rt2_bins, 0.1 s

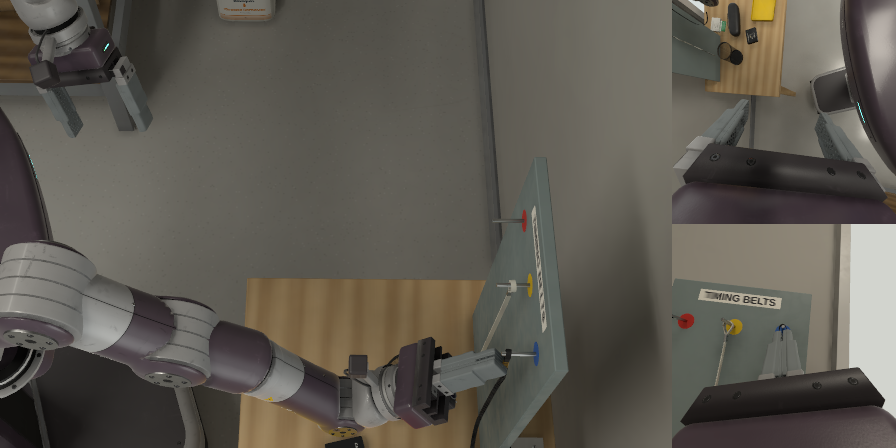R 621 -416 425, 75 -19 63, -44 -86 26, 1. L 272 40 445, 12 -43 -89, -86 40 -31, 94. Camera 332 -672 1488, 15 41 -90, 95 -32 1

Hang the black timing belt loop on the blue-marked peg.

0 131 127 128 128 128 128 254 128 128 128 128 128 128 0
